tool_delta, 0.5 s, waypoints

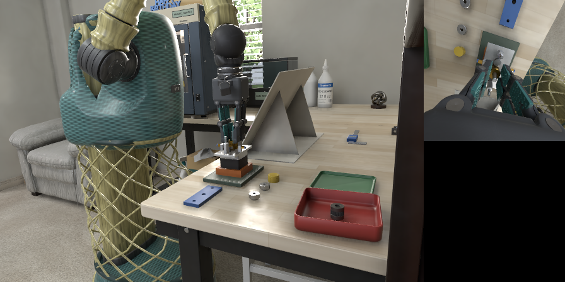R 45 178 816, 0 100 0, -86 0 51, 21. Camera 1054, -1 23 97, 100 6 0

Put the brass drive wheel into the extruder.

R501499503500500500491
